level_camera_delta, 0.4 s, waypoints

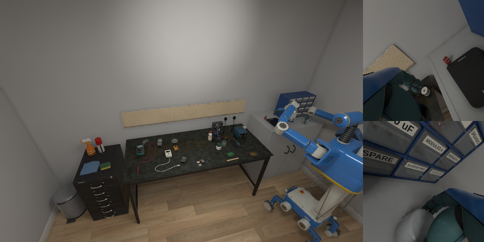R 1555 1094 1732, 1 100 0, 64 0 77, 85, tips 15 -4 125, 21 97 126, 4 96 125. L 1086 927 1554, 0 100 0, 41 0 -91, 96, tips 15 12 123, 21 -106 124, 4 -106 125. Base. Camera 1328, 0 53 85, 100 0 0

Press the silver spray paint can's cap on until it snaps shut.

R500505500500500500495t500503500i500497500m500495500 L500500500 B500500500
